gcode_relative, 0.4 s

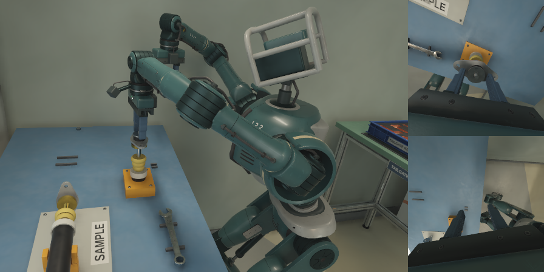R 358 -310 281, 1 0 -100, -91 -42 0, 53. L 446 -39 199, 1 0 -100, 30 -95 1, 48. Base. Camera 421 854 603, -17 -89 -41, -98 14 10

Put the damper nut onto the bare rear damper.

T2 G91 G1 X-0.5 Y0.1 Z5.5 A0.0 B0.0 C0.0 S57.3
